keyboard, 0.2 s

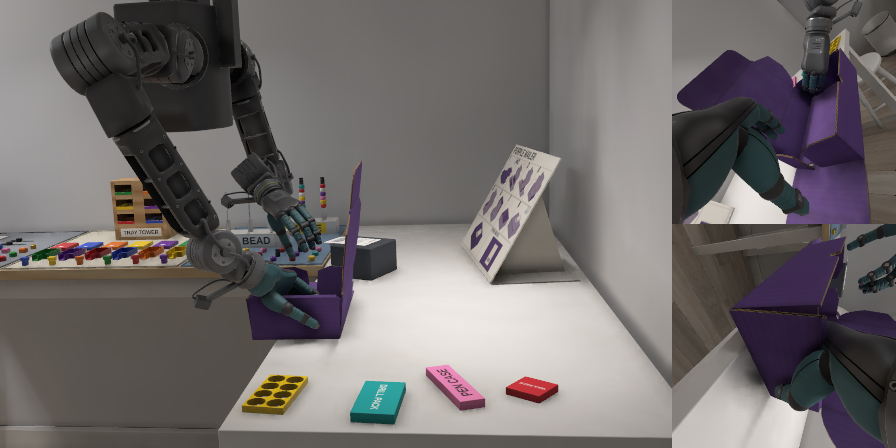R -58 393 1278, 74 64 -20, 17 11 98, 4, tips 13 38 123, 21 56 123, 5 56 124, -12 56 121. L -93 319 1556, 38 91 -17, -37 32 87, 89, tips 15 5 124, 21 -99 125, 4 -98 126, -13 -99 122. Base. Camera 422, -1 17 99, 100 5 0

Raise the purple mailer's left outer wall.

R> x4 L> a3 f8 w11 k5 q6
